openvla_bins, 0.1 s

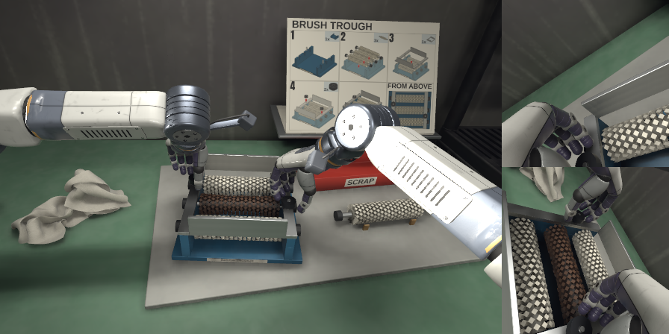R 79 66 602, -4 83 56, -73 -40 55, 40, tips 15 19 124, 21 74 126, 4 74 126, -12 75 122, -28 76 110. L -118 21 657, -4 83 56, 26 55 -79, 39, tips 14 -20 125, 21 -74 126, 4 -74 125, -12 -75 122, -28 -77 110. Base. Camera 507, 4 -83 -56

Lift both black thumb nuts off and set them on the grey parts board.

128 128 128 126 157 147 106 128 128 128 128 128 128 128 128 128 128 128 128 128 128 128 128 128 128 127 156 145 104 128 128 128 128 128 128 128 128 128 128 128 128 128 128 128 128 128 128
